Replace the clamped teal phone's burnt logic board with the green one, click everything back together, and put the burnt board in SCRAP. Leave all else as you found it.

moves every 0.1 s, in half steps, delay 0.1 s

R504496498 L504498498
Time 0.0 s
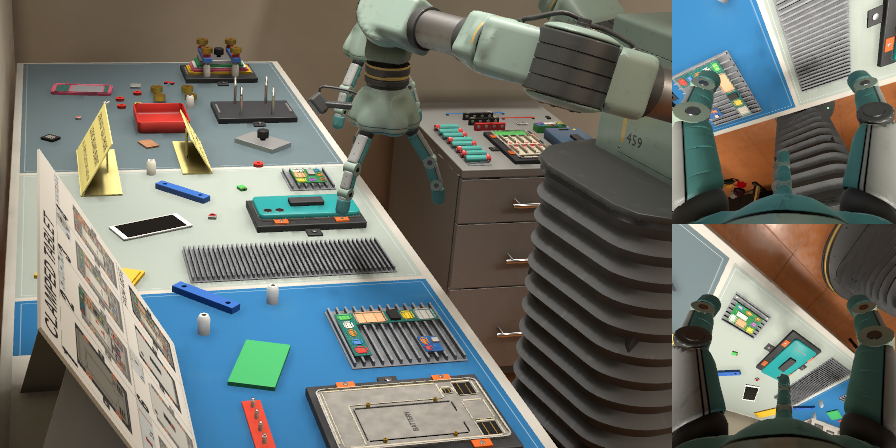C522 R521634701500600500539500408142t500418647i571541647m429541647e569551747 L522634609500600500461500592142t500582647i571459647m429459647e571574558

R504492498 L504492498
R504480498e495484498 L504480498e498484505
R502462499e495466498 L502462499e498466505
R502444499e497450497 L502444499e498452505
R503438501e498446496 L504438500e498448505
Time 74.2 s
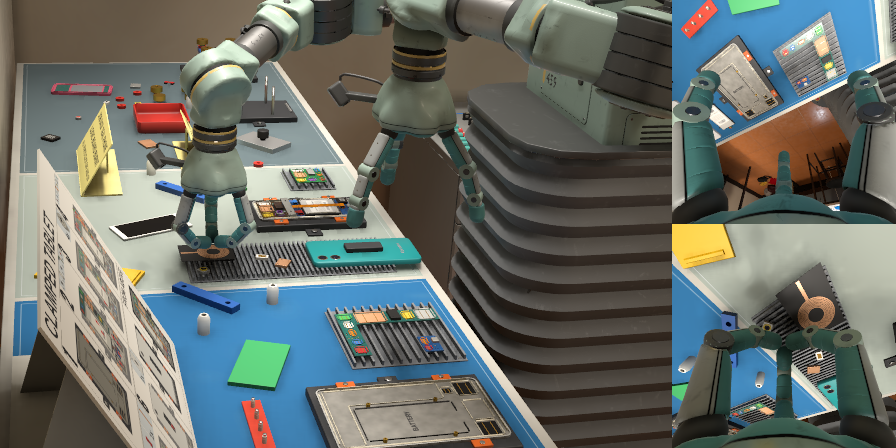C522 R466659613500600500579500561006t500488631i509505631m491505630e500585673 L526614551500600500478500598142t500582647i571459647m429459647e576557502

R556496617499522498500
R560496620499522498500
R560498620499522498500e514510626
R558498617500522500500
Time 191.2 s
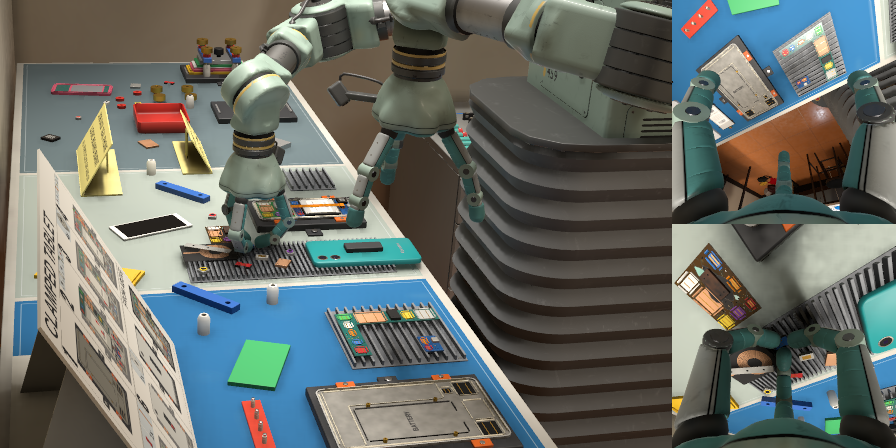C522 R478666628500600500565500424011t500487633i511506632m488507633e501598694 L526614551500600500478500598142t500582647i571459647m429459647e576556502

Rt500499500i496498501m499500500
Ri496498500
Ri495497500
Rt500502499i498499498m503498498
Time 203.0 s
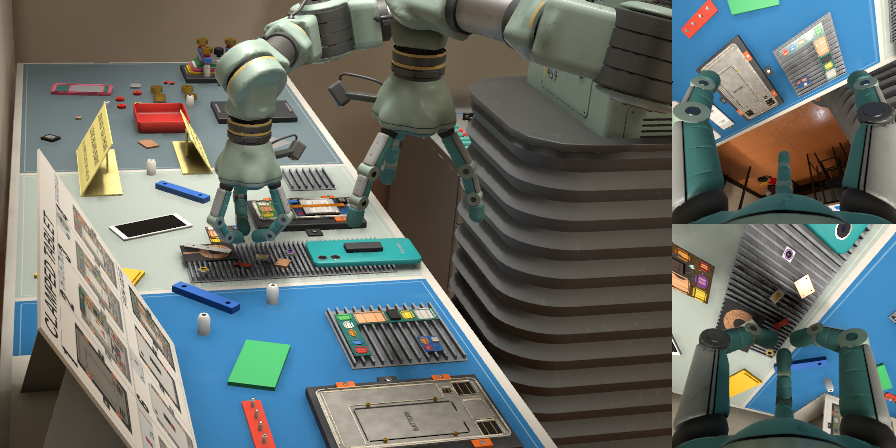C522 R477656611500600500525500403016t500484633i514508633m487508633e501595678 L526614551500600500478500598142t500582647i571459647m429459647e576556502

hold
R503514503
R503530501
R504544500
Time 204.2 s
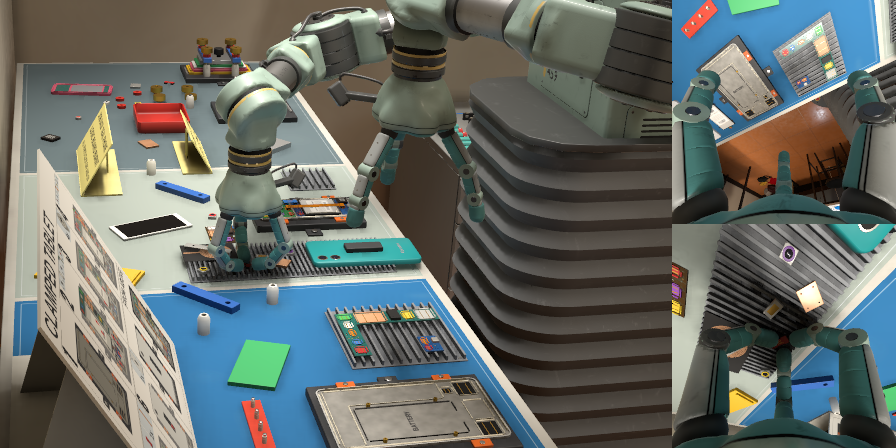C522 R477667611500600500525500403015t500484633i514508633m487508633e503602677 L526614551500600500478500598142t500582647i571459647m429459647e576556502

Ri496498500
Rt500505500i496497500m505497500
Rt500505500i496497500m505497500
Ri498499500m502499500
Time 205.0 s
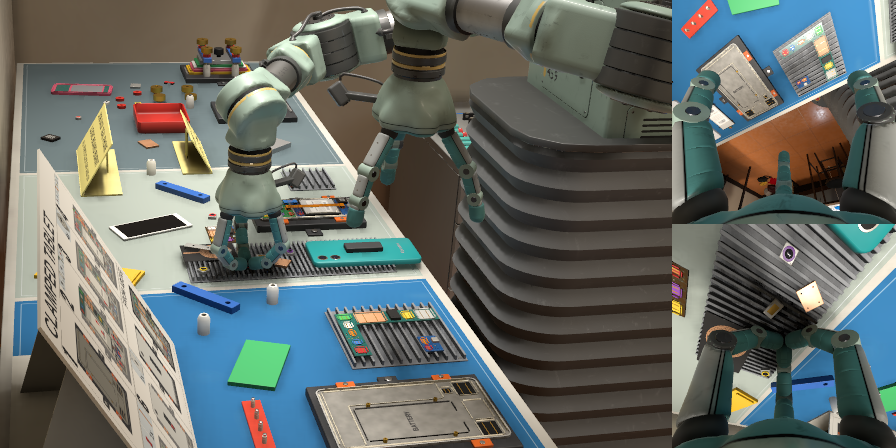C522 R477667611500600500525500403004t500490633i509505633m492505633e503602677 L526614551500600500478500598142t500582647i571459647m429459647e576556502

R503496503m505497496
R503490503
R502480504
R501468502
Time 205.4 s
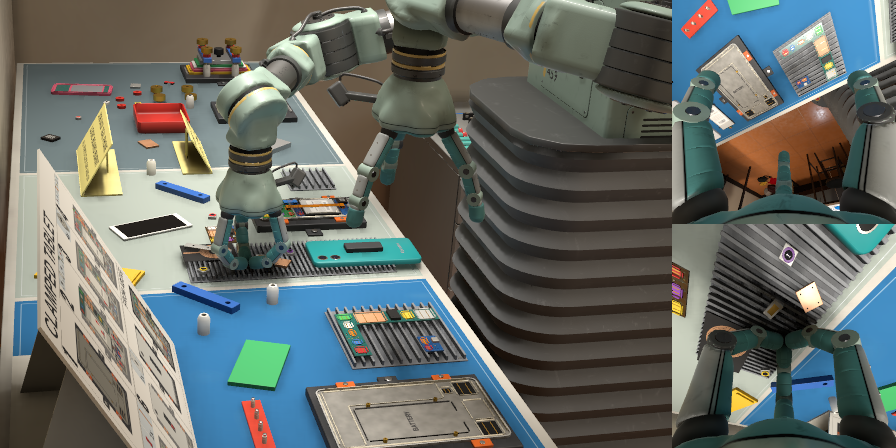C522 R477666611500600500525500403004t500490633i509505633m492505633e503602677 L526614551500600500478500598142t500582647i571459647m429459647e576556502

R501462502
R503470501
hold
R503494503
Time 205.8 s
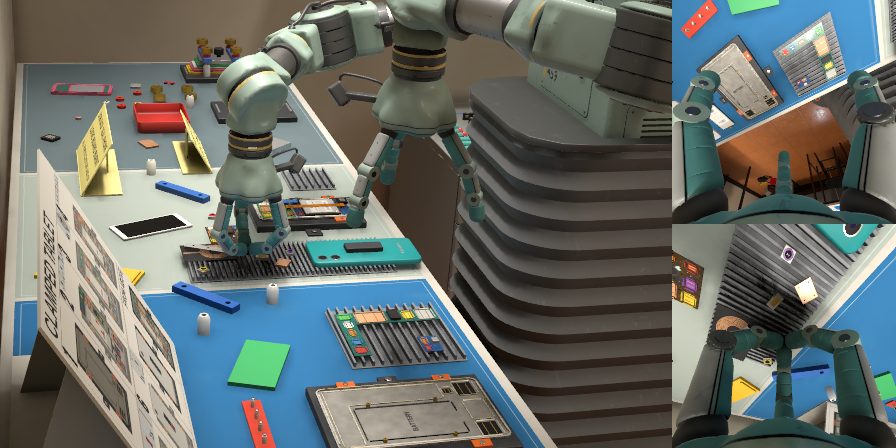C522 R477661611500600500525500403004t500490633i509505633m492505633e502598678 L526614551500600500478500598142t500582647i571459647m429459647e576556502

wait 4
R502498504
hold
hold
R504492505500496500500
R506488509500492500500
R508484520500486500500
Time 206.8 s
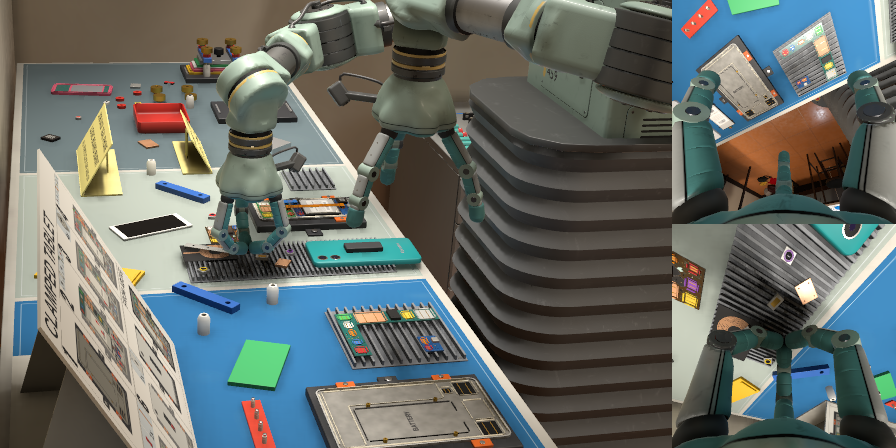C522 R477660611500600500525500403004t500490633i509505633m492505633e502598678 L526614551500600500478500598142t500582647i571459647m429459647e576556502

R512486534500482500500
R519490557500480500500
R527496577500478500500
R535498596500478500500
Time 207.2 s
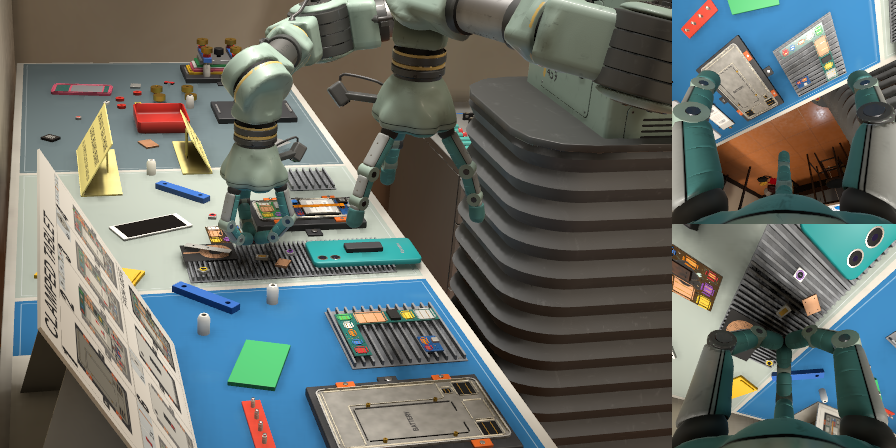C522 R479658617500600500535500406004t500490633i509505633m492505633e501596684 L526614551500600500478500598142t500582647i571459647m429459647e576556502

R539498607500480500500
R541498613500480500500
R541498613502480499500i493497495m506496496
R540498609502478499500i493498495m505497496
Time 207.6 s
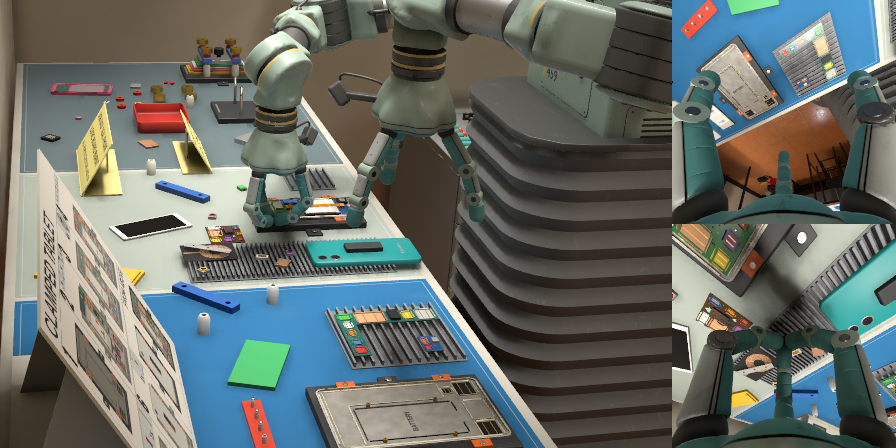C522 R486658635499600500547500412004t500490633i509505633m492505633e502596704 L526614552500600500478500598142t500582647i571459647m429459647e576556502

R538498603502480499500m505496496
R531498587499480498500
R526498569499480498500
R516504545499478498500
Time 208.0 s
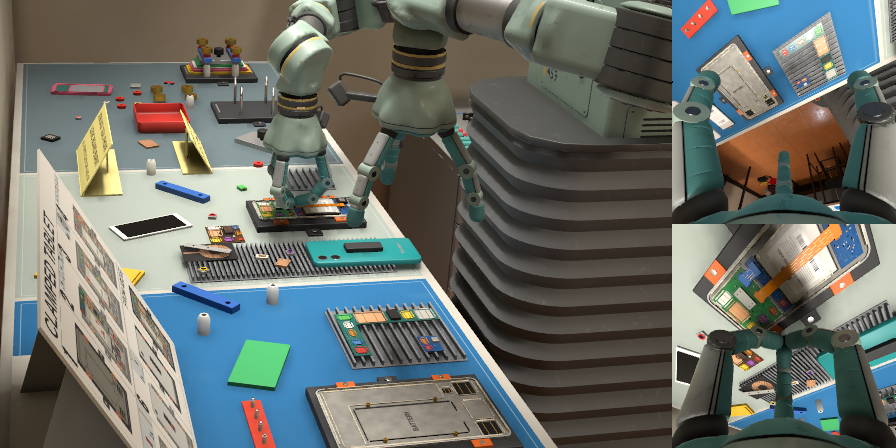C522 R492658653499600500558500419004t500490633i509505633m492505633e507595722 L526614552500600500478500598142t500582647i571459647m429459647e576556502

R511510526502480499500
R505518511502484499500
R502520506
R501514502500496500500
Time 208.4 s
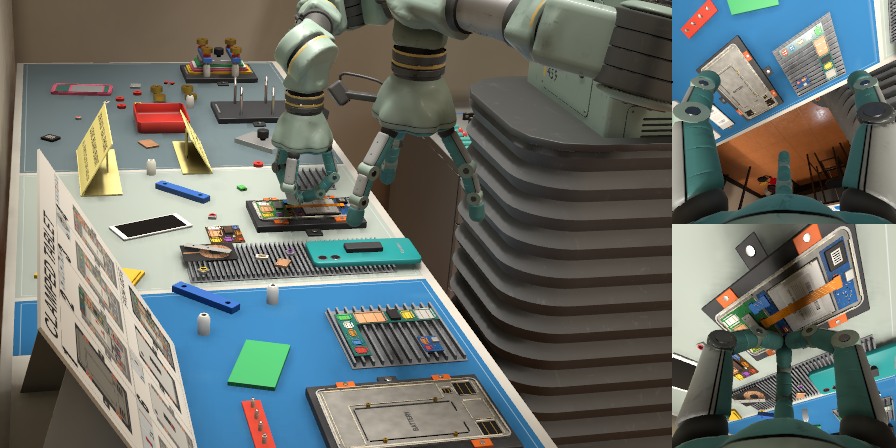C522 R495660659500600500568500426004t500490633i509505633m492505633e509594728 L526614552500600500478500598142t500582647i571459647m429459647e576556502

R503506501
hold
hold
hold
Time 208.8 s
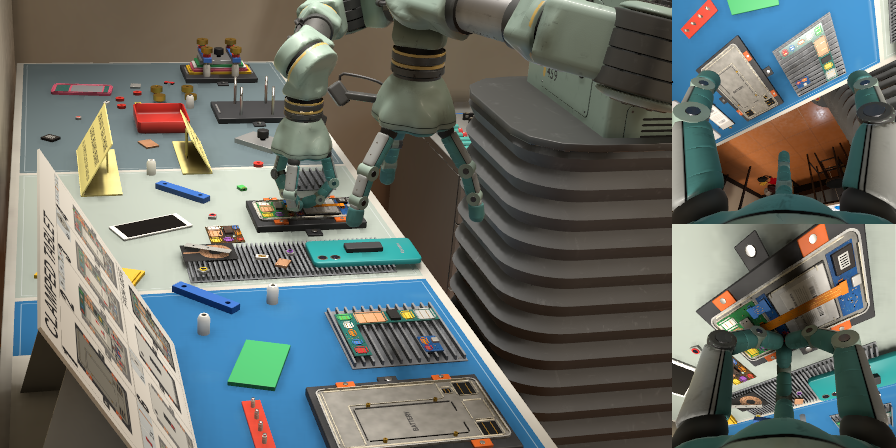C522 R495663660500600500569500428004t500490633i509505633m492505633e510596728 L526614552500600500478500598142t500582647i571459647m429459647e576556502

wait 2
R500498500
hold
R501498497
R502496499
hold
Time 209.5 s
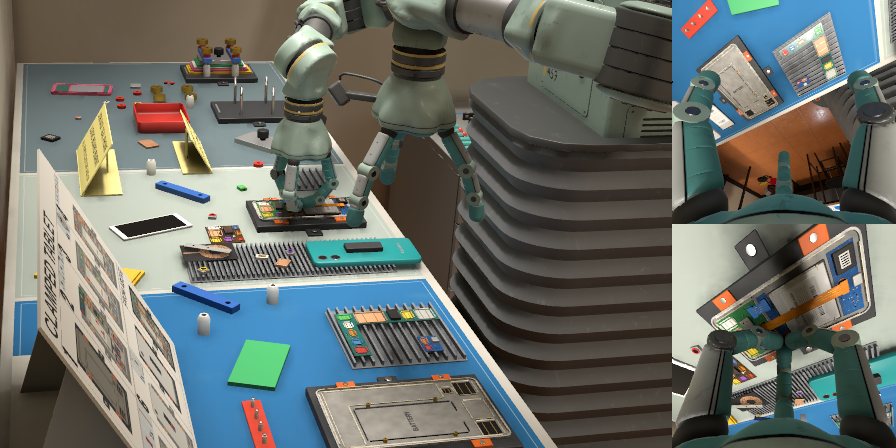C522 R494663659500600500569500428004t500490633i509505633m492505633e509596728 L526614552500600500478500598142t500582647i571459647m429459647e576556502

hold
R502502499
R502508499
R502510499
R502508499t500503498i495499497m504497498
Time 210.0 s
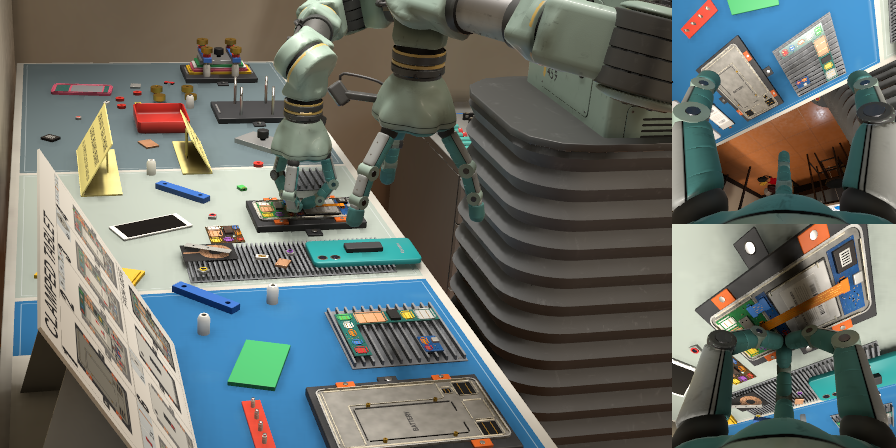C522 R494663659500600500569500428004t500490633i509505633m492505633e509596727 L526614552500600500478500598142t500582647i571459647m429459647e576556502

Rt500501499i498500499m501499499
Rt500499500i501500500m499500500
Rt500498500i502501500m498501500
Rt500496500i503502500m496502500
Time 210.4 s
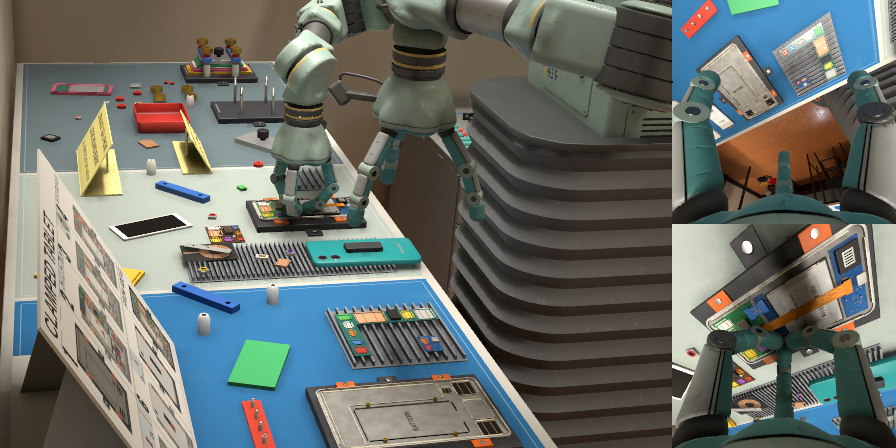C522 R495664659500600500569500428004t500490633i509506633m492504633e509597727 L526614552500600500478500598142t500582647i571459647m429459647e576556502

R503498501t500495500i504503500m495503500
Rt500494500i507504500m494504500
hold
Ri504502500
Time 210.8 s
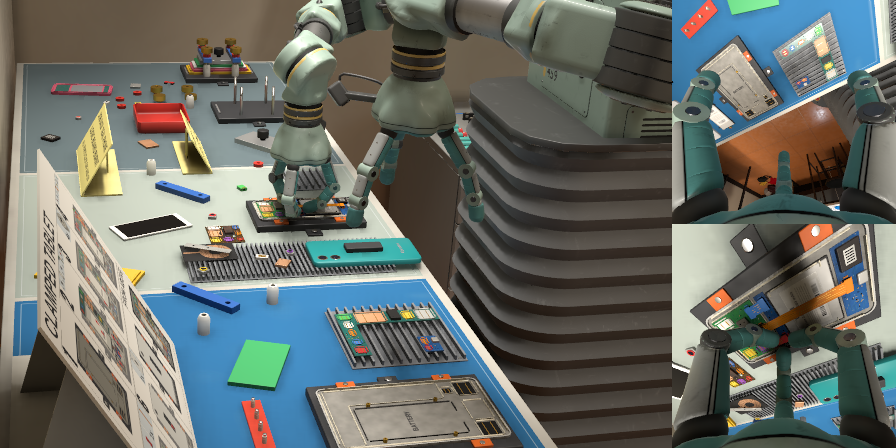C522 R494664659500600500569500428015t500484633i514508633m487507633e509597727 L526614552500600500478500598142t500582647i571459647m429459647e576556502

Ri501500500
Ri499500500
R498492501
R494488500t500505500i496498500m504497500
R494488500i496497500m505497500
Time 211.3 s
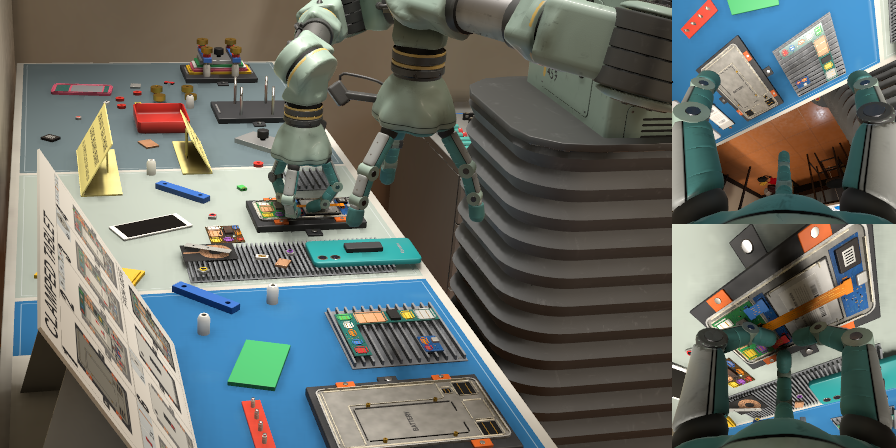C522 R494664659500600500569500428021t500482633i516509633m484509633e509597727 L526614552500600500478500598142t500582647i571459647m429459647e576556502

Rt500505500i496497500
Rt500504500i495497500m505497500
Rt500504500i495498500
Rt500501499i497499498m503498498
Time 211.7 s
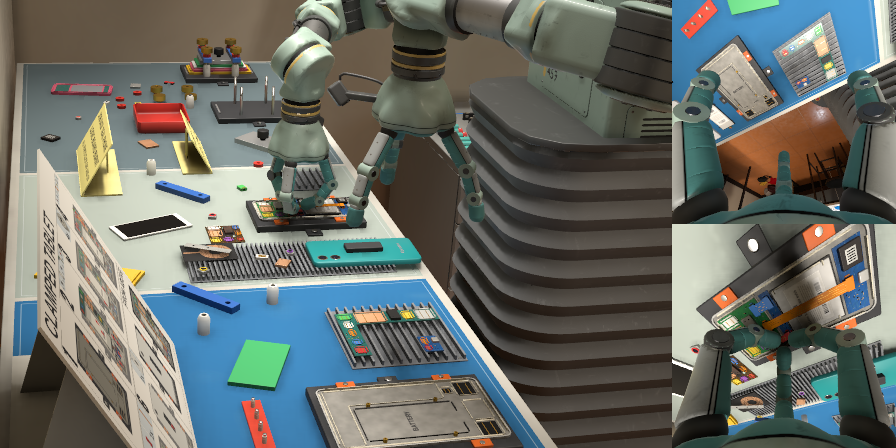C522 R493663659500600500569500428009t500488633i512506633m489506633e509596727 L526614552500600500478500598142t500582647i571459647m429459647e576556502

Rt500501500i498499500m501500499
R503502501
R503508501
R503512503
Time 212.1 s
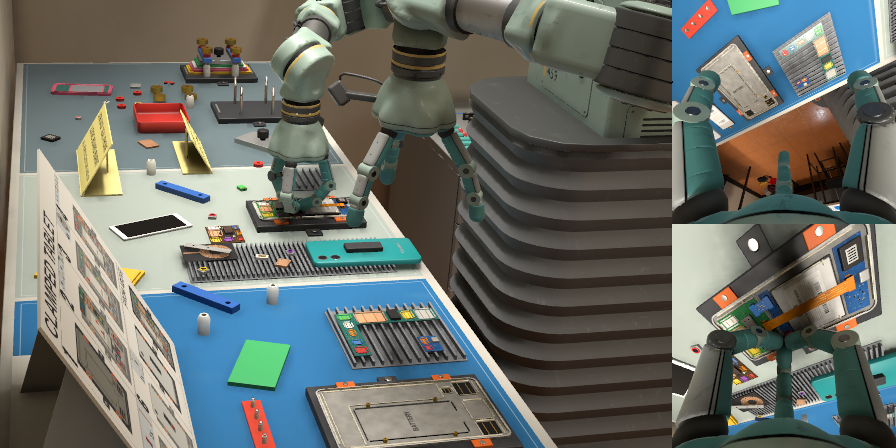C522 R493663659500600500569500428004t500490633i509505633m492505632e509596727 L526614552500600500478500598142t500582647i571459647m429459647e576556502

R503512503
R504514505
R504516505
R504516505500500500500t500500501m500500501
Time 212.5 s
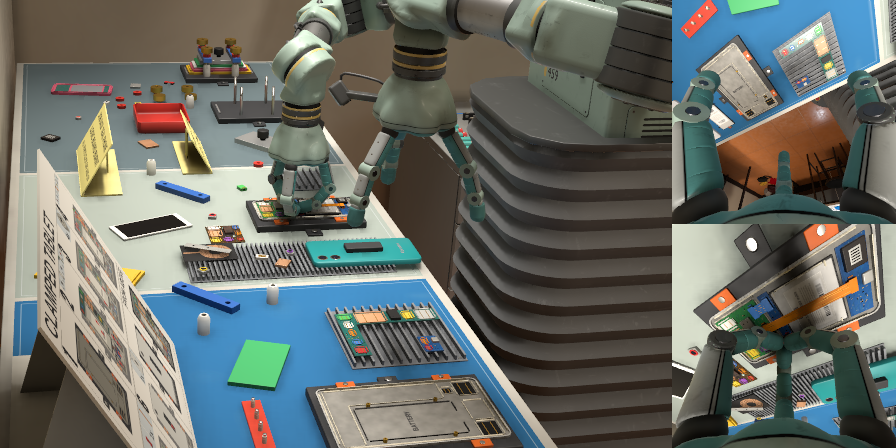C522 R494665659500600500569500428003t500491631i508505631m492505632e509597727 L527614552500600500478500598142t500582647i571459647m429459647e576556502

Rt500499501i501500501
Rt500501500i498498500m502498499
Rt500503499i496497498m505497497
Rt500504498i495496497m506497496
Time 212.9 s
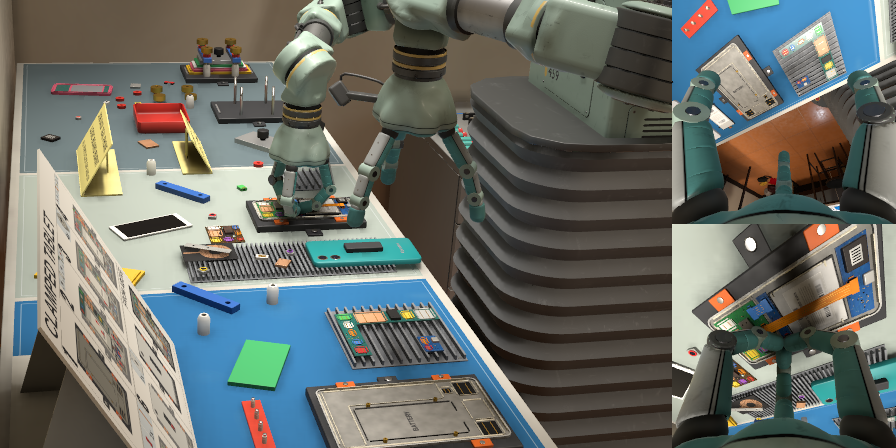C522 R494665659499600500569500428001t500491631i507504630m492504631e510597727 L526614551500600500478500598142t500582647i571459647m429459647e576556502

hold
hold
R503498501
R500486500
R500476500t500500499i499499499m502499499
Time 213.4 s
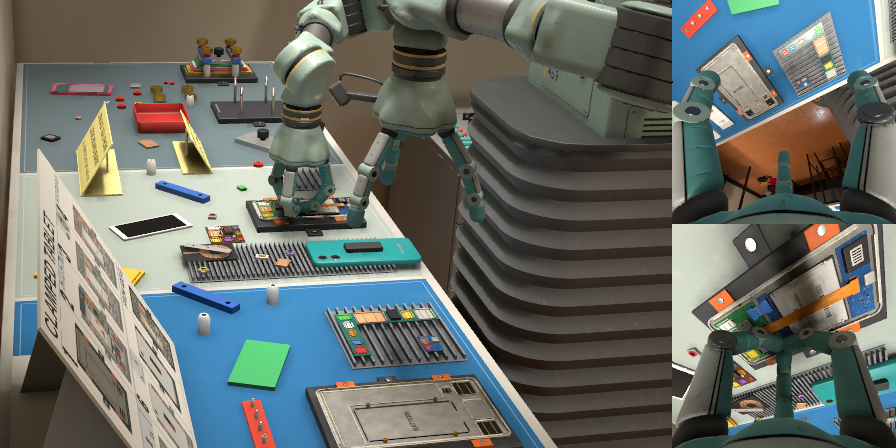C522 R494665659500600500569500428000t500492631i506503630m493504631e510597727 L526614551500600500478500598142t500582647i571459647m429459647e576556502

R500466500500498500500t500497501i503502501m498501500
R502458499500488500500t500491502i509505502m493504502
R498452496497476499500m492505502
R494454490497466499500
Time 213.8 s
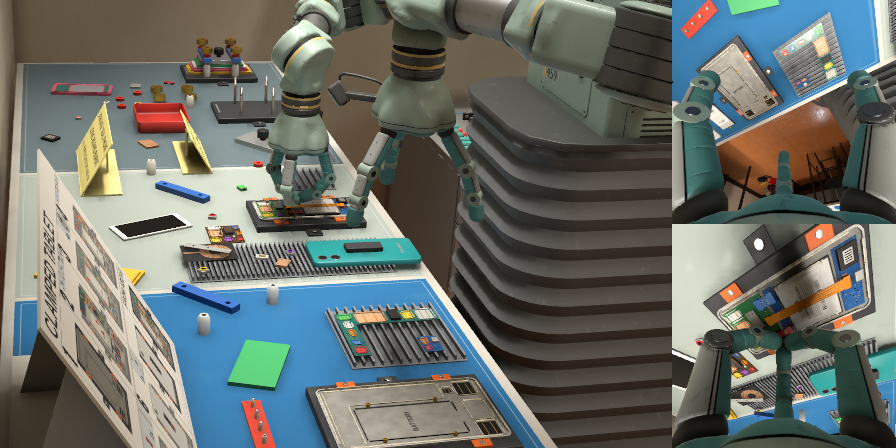C522 R493659659500600500572500431010t500486632i511506631m489506632e509594727 L526614552500600500478500598142t500582647i571459647m429459647e576556502

R489464483497460497500
R482478473497458497500
R477490464497458497500
R473496459496458500500
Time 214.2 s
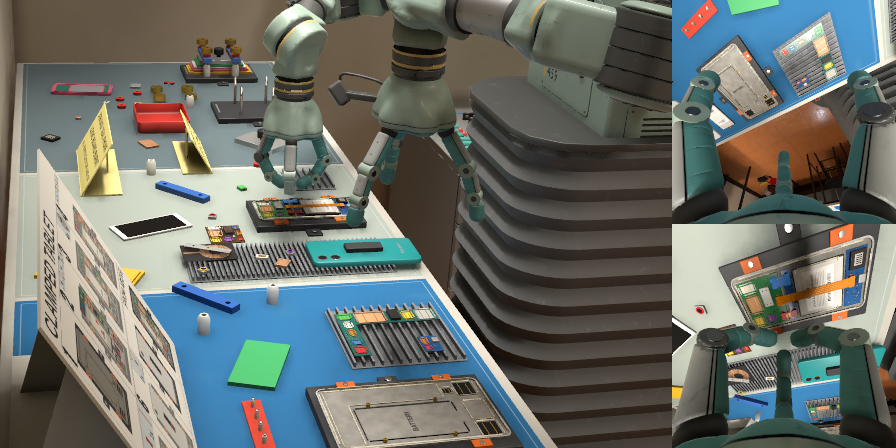C522 R491654655502600498587497450019t500483633i515508632m485509633e507589725 L526614552500600500478500598142t500582647i571459647m429459647e576556502

R471498456496458500500
R469498456496458500500
R470496454497458497500
R469498456497458497500
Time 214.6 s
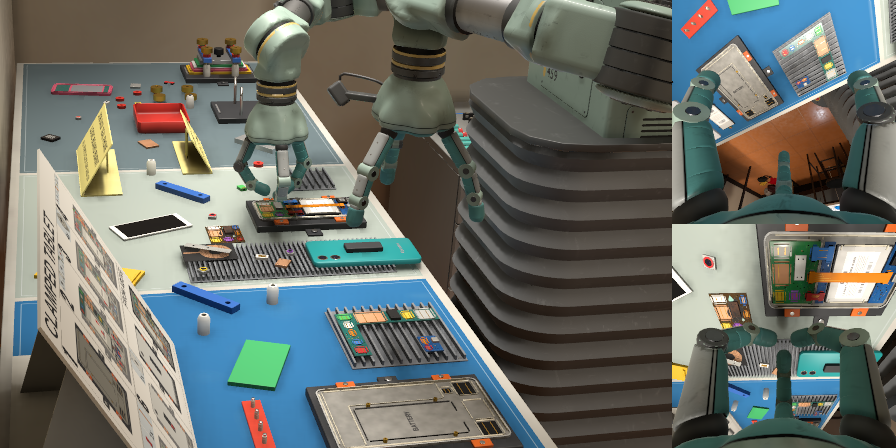C522 R485654647504600496597496475019t500483633i515508632m484509633e504588717 L526614552500600500478500598142t500582647i571459647m429459647e576556502

R471498456497458499500
R470498458496458500500
R471496456496458500500
R469496456495458498500
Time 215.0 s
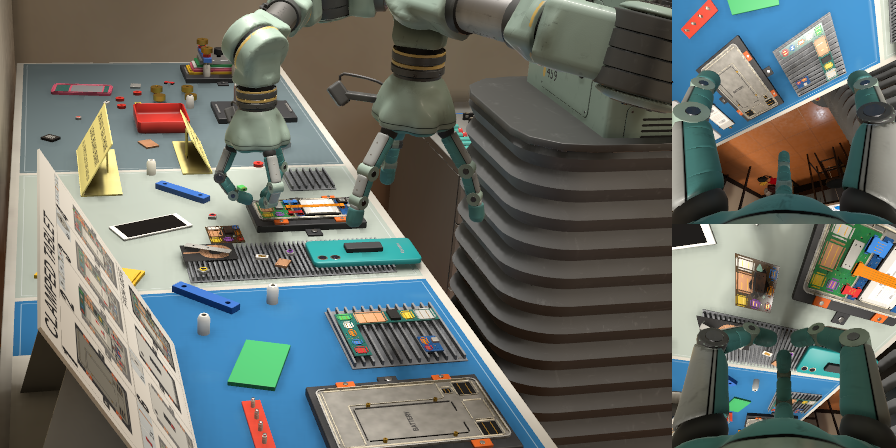C522 R479654639506600495600494502019t500483633i515508632m484509633e501586708 L526614551500600500478500598142t500582647i571459647m429459647e576556502

R471498456495458498500
R469498456496458500500
R471498456496458500500
R472496457496458500500
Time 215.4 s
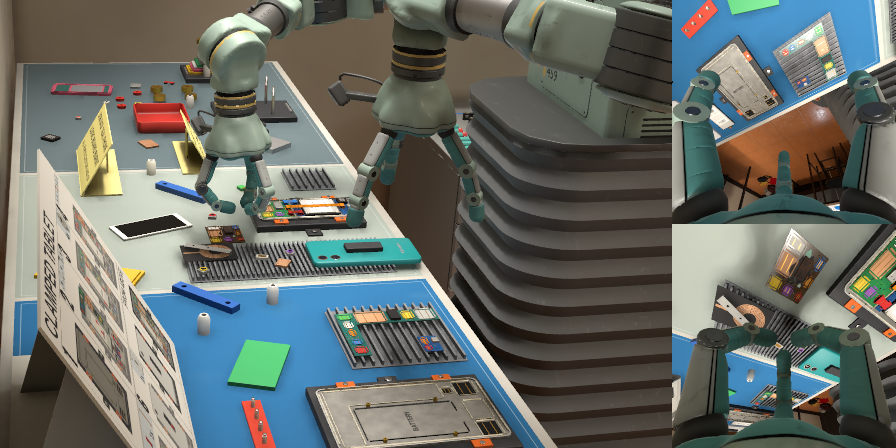C522 R473654630509599495596493528019t500483633i515508632m484509633e499585698 L526614551500600500478500598142t500582647i571459647m429459647e576556502

R473498459497458499500
R476498467497458499500
R481498473496458500500
R489498483495458498500
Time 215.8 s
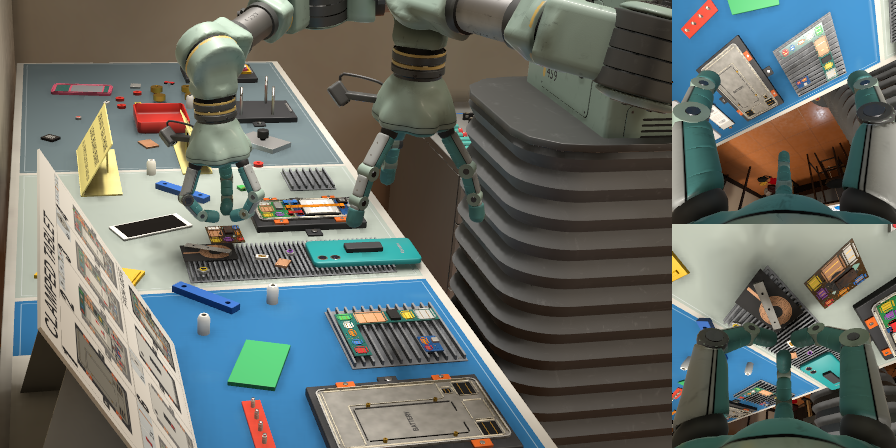C522 R468654623512599496585492552019t500483633i515508632m484509633e499583686 L526614551500600500478500598142t500582647i571459647m429459647e576556502

R494498490495460498500
R498502496497470499500
R500506500498480501500
hold
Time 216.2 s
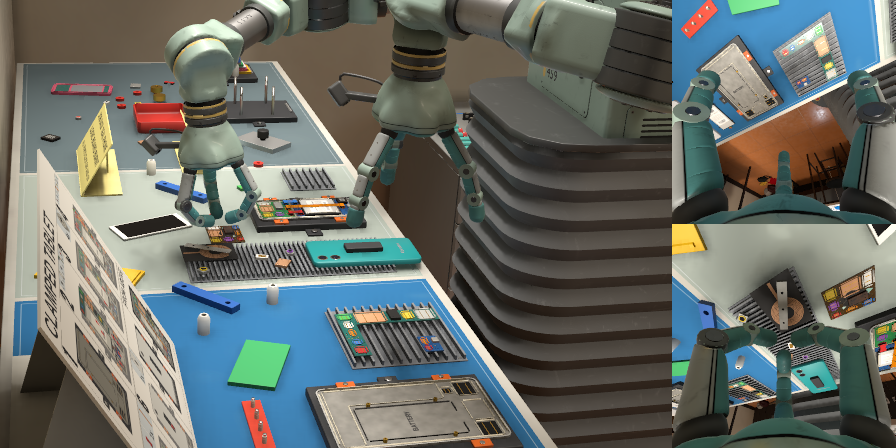C522 R467654621514599496571493570019t500483633i515508632m484509633e499583680 L526614551500600500478500598142t500582647i571459647m429459647e576556502

hold
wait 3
R504498505
hold
hold
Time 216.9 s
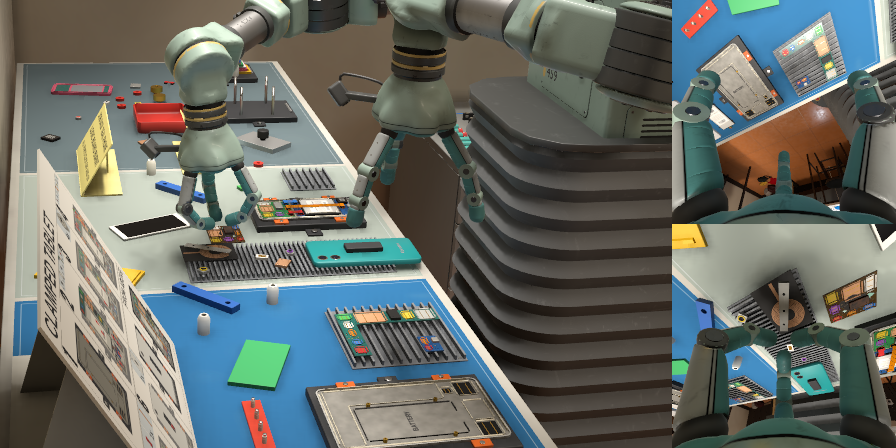C522 R467655621513599496569493572019t500483633i515508632m484509633e499583680 L526614551500600500478500598142t500582647i571459647m429459647e576556502

hold
R503514503
R504530505
R504544505
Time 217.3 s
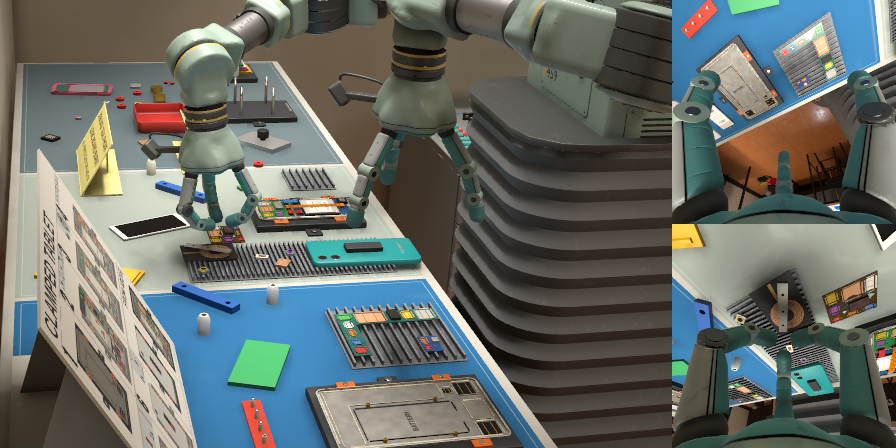C522 R467656621513599496569493572019t500483633i515508632m484509633e499584680 L526614551500600500478500598142t500582647i571459647m429459647e576556502

R502542504
R503536501
R503524501
R503512503
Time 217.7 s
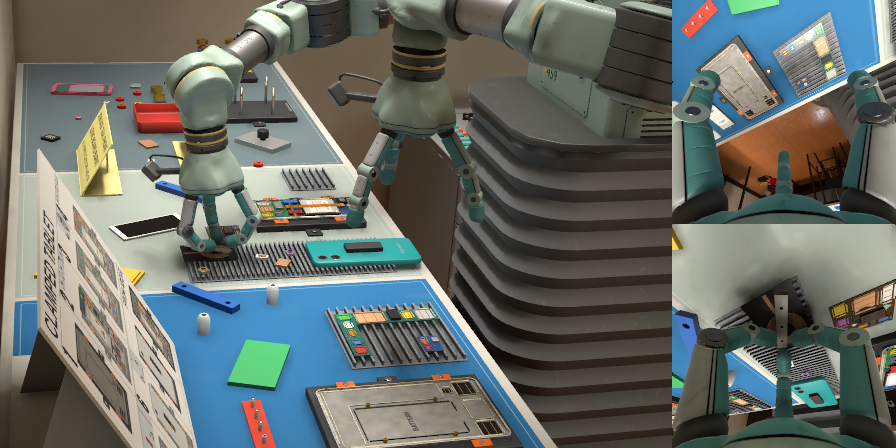C522 R467664621514599496569493572019t500483633i515508632m484509633e500589679 L526614551500600500478500598142t500582647i571459647m429459647e576556502

hold
hold
Rt500505500i497498500m504498500
Rt500506500i496498500
Rt500501500i496498500m504498500
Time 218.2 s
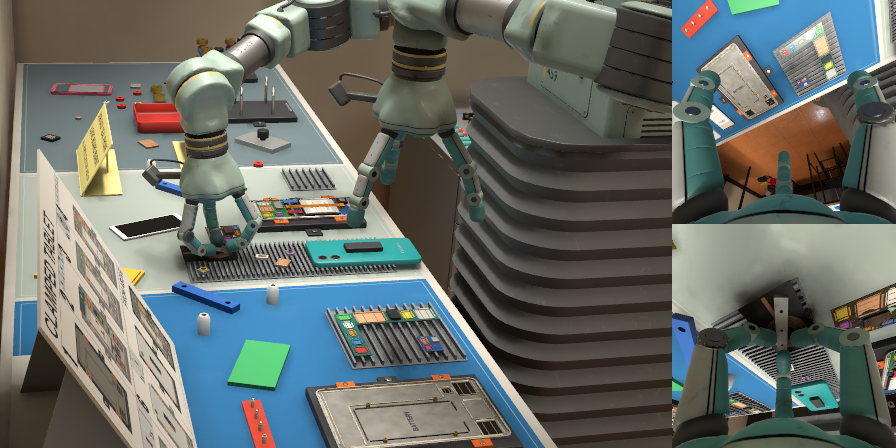C522 R467665621513599496569493572017t500484633i514508632m485508632e500590679 L526614551500600500478500598142t500582647i571459647m429459647e576556502

Rt500498500i496498500m504498500
Ri501500500m504498500
Ri501500500m504498500
Rm504498501
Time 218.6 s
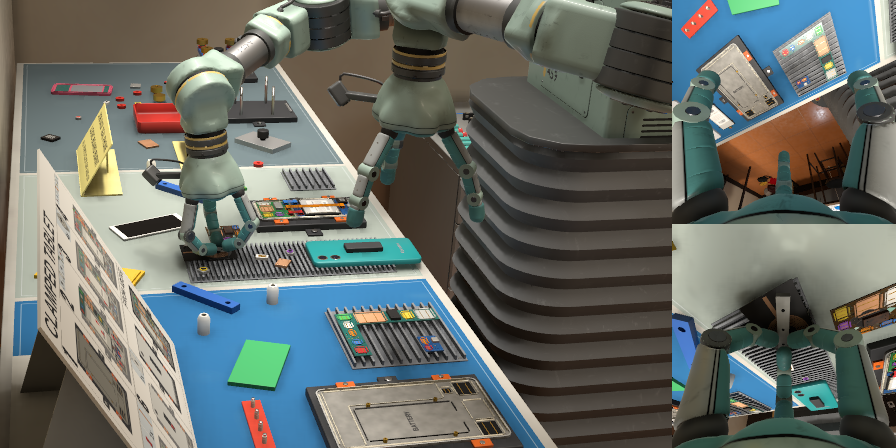C522 R467665621513599496569493572010t500485633i511506633m490506632e500590679 L526614551500600500478500598142t500582647i571459647m429459647e576556502

Rm504498501
Rm503498501
Rt500502499i498499499m500499500
Rt500504498i495497497m502499498
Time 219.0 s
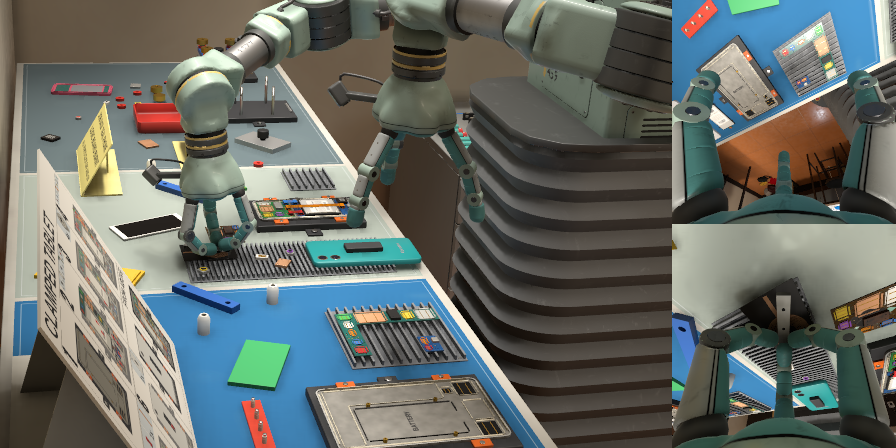C522 R467665621513599496569493572007t500484633i512507633m495503632e500590679 L526614551500600500478500598142t500582647i571459647m429459647e576556502

Rt500506497i493496495m504498496
Rt500504498i495497497m503499498
Rt500503499
Ri495496497m502499499
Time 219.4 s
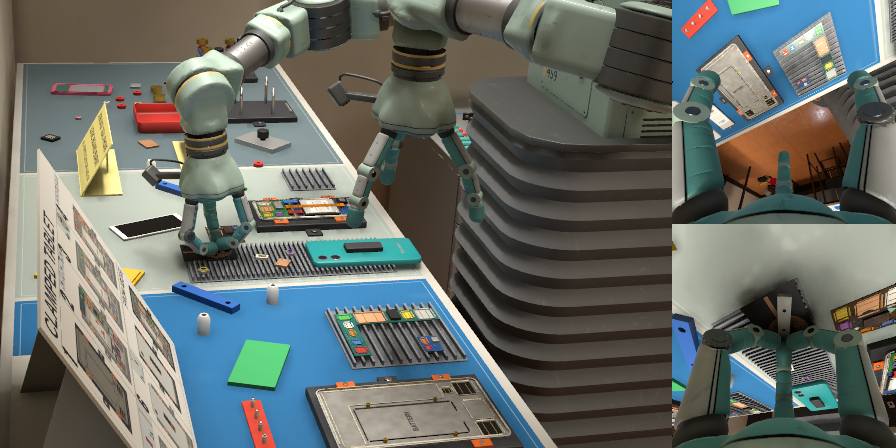C522 R467665621513599496569493572003t500487632i510507632m497502630e500590679 L526614551500600500478500598142t500582647i571459647m429459647e576556502

Rt500504498
R503498503501500502500i494496496m503498498
R503492503503500514500
R505486502507500527500
R505470502505500524500
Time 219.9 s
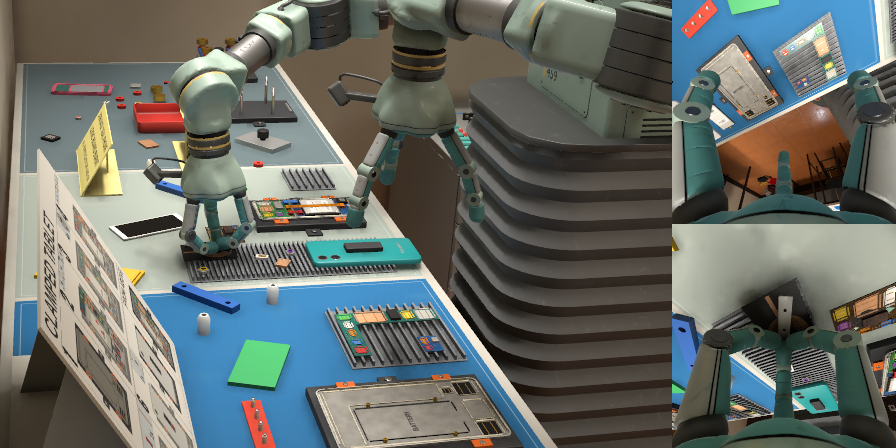C522 R467665621509600498569495572002t500488632i509507632m497501630e500590680 L526614551500600500478500598142t500582647i571459647m429459647e576556502

R504460500
R501464502t500503499i496496498m501500500
R503482501500500500500
Rt500504498i495496496m503499498
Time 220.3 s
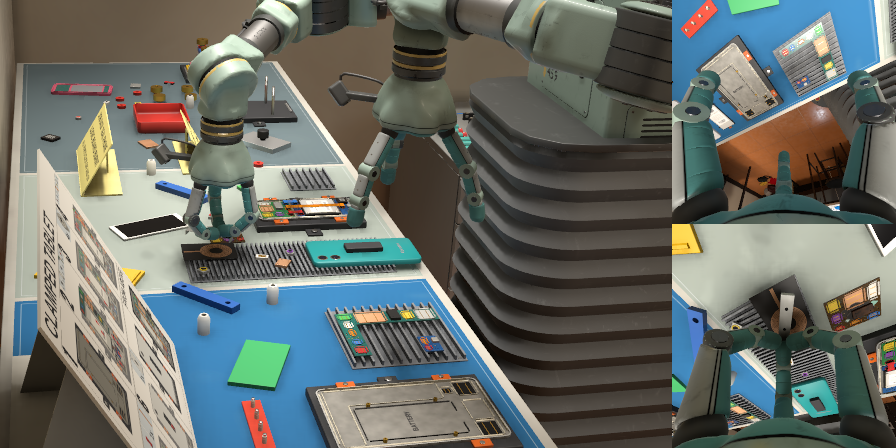C522 R467659621501600500570500572002t500488632i509506632m497501630e499585682 L526614551500600500478500598142t500582647i571459647m429459647e576556502

Rt500505497i494495495m504498497
hold
R503496503500502500500
R504492505500508500500
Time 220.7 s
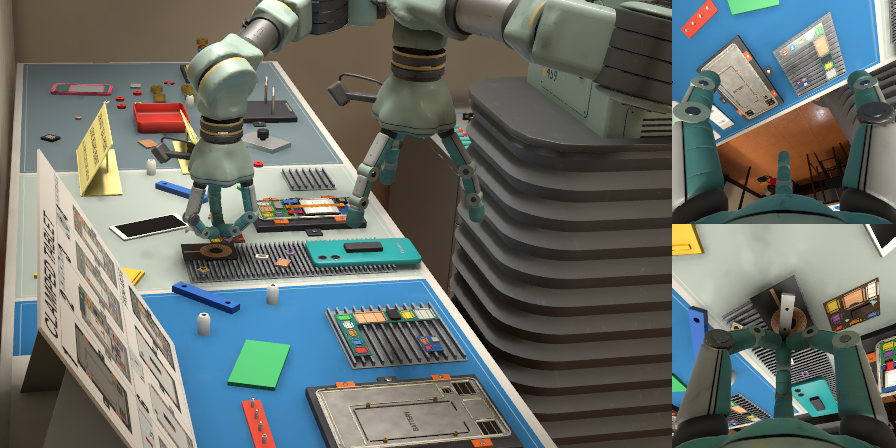C522 R467659621500600500570500572001t500488632i508507632m497501630e499584682 L526614551500600500478500598142t500582647i571459647m429459647e576556502

R505486507500516500500
R509484518500528500500
R518484529500536500500
R530490548500540500500
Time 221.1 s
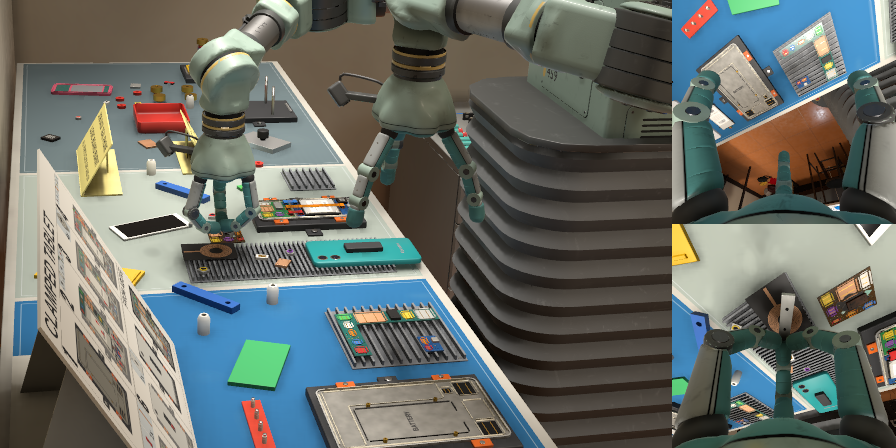C522 R468658623500600500578500563001t500488632i508507632m497501630e499584684 L526614551500600500478500598142t500582647i571459647m429459647e576556502

R541494563498540501500
R549498577498540501500
R554498586500542500500
R556498590499542498500
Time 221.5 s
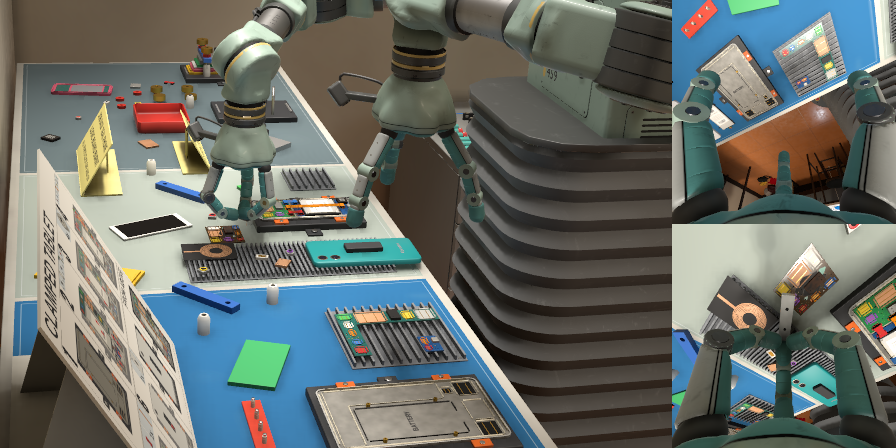C522 R475657634500600499591501541001t500488632i508507632m497501630e499584697 L526614551500600500478500598142t500582647i571459647m429459647e576556502

R556498590499542498500
R555498588499540498500
R553496582501540497500
R546498572502540499500
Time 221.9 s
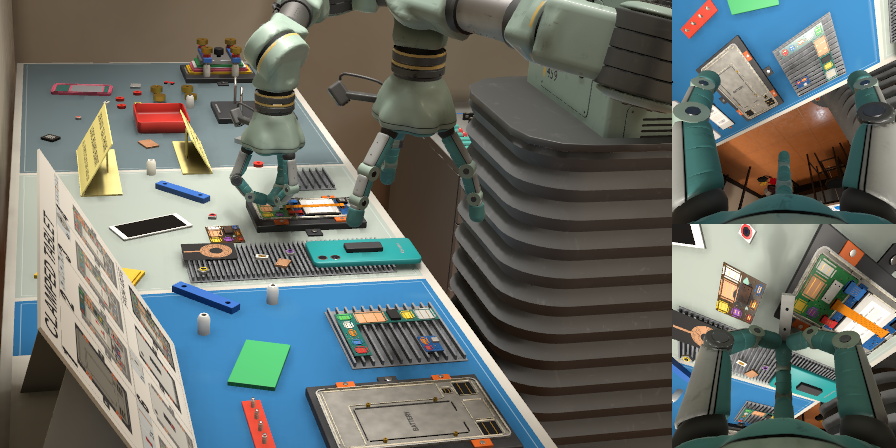C522 R485657650500600499599500516001t500488632i508507632m497501630e503585715 L526614552500600500478500598142t500582647i571459647m429459647e576556502

R537500559502542499500
R525508540500542500500
R515516522499540498500
R508526510499530498500
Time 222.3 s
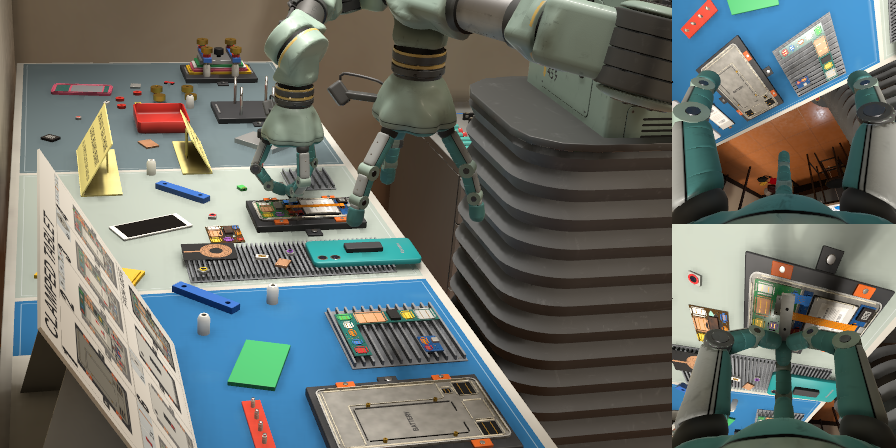C522 R491658659500600499600500490001t500488632i508507632m497501630e507586727 L526614552500600500478500598142t500582647i571459647m429459647e576556502

R503528503500518500500
R503518501
hold
R503500501500500500500
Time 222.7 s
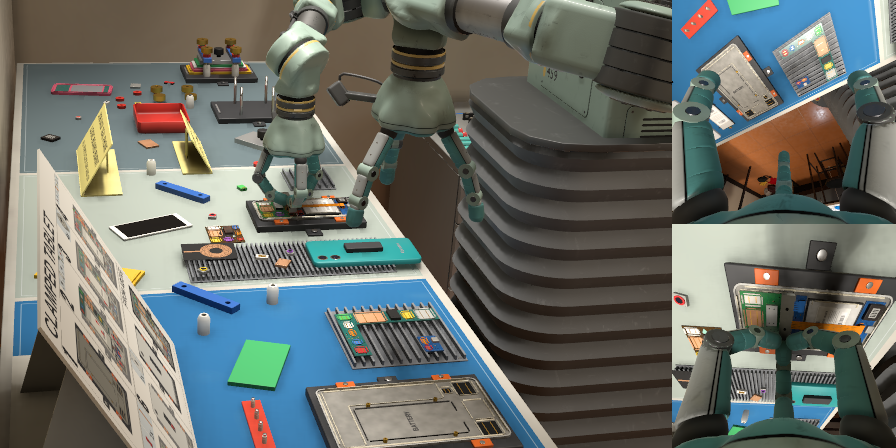C522 R491662660500600499598500479001t500488632i508507632m497501630e508590728 L526614552500600500478500598142t500582647i571459647m429459647e576556502

R503498501
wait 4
R499498498
hold
hold
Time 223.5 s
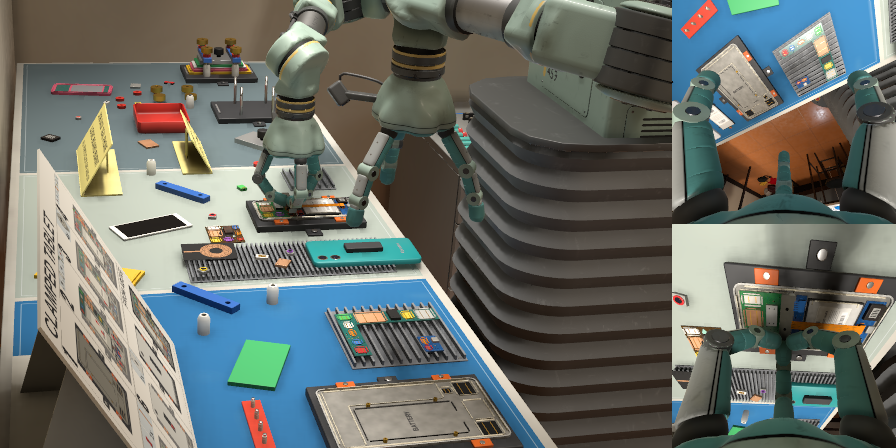C522 R491662660500600499598499479001t500488632i508507632m497501630e508591728 L526614552500600500478500598142t500582647i571459647m429459647e576556502

hold
R503502501
R502508499500498500500
R502512499
R502510499498498501500
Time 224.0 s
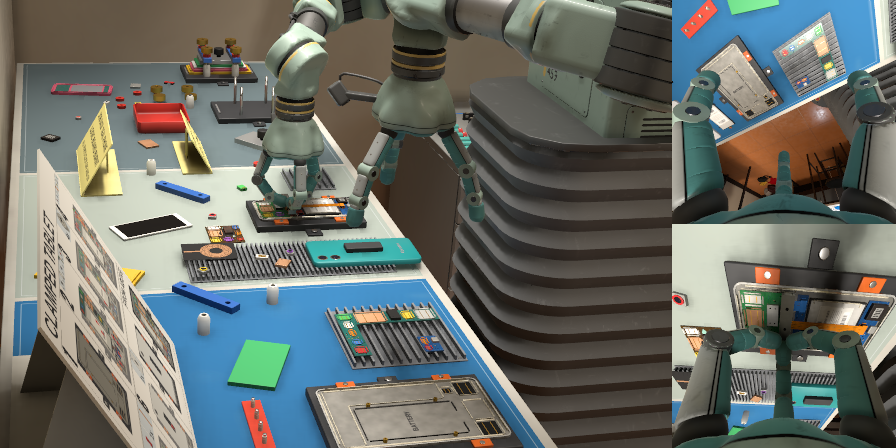C522 R491663660500600499598499479001t500488632i508507632m497501630e508591727 L526614552500600500478500598142t500582647i571459647m429459647e576556502

R503508501491500499500
R503510503486500497500t500503499i496496497m502499499
R504514505485500495500
R504518505
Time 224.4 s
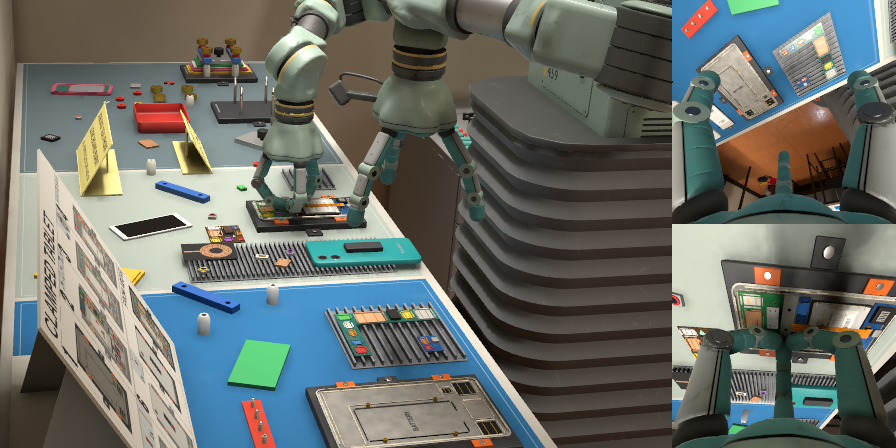C522 R491664659501600495598498480001t500488631i509507632m497501630e510593729 L526614552500600500478500598142t500582647i571459647m429459647e576556502

R506522504
R506526504
hold
hold
